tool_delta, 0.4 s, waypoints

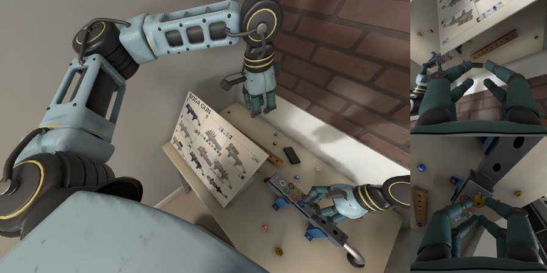R 351 512 109, -34 94 9, -26 0 -97, 18, tips 19 -16 131, 19 18 131, -19 5 131, -19 -7 131. L 153 287 323, 27 96 5, -17 0 99, 19, tips 19 18 131, 19 -18 131, -19 -17 131, -19 17 131. Base. Camera 1498, 0 80 60, 100 0 0

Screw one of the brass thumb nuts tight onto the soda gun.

R503498503505501512485t500503499i500495498m500494498r500505498 L500500500500500500501t500500500i500500500m500500500r500500500 B500500500
